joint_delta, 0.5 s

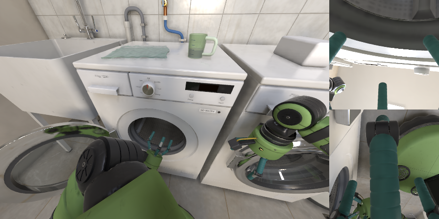R joints 91 4 -79 85 -90 101 -99, 445 60 583, 0 0 -100, 0 -100 0, 102. L joints -48 2 11 116 25 58 -11, 281 351 531, 75 33 57, -35 93 -8, 102. Torso joints 290. Camera 98 71 970, 43 64 -63, 83 -56 0

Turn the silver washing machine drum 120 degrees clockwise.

L604447610467560215357500
